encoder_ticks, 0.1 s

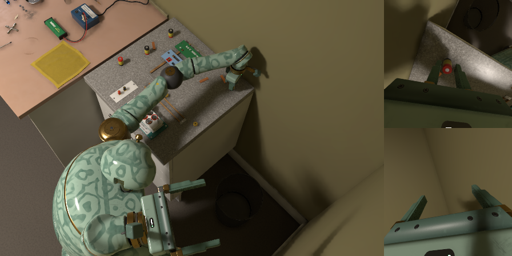R joints 169 11 -17 70 100 -165 -89, 349 -234 745, 99 3 10, 3 -100 -2, 110. L joints 116 44 -89 43 -131 118 -84, 675 476 43, 0 1 -100, -68 -73 -1, 33. Torso joints 125. Base. Camera 254 -417 1508, 12 43 -89, 98 -19 4
3972,2172,1853,2848,3186,172,1036,110,3366,2550,1036,2534,556,3390,1088,33,125,0,0,2048

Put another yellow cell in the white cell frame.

3972,2172,1853,2848,3186,172,1036,110,3363,2550,1037,2533,557,3388,1088,18,125,0,0,2048
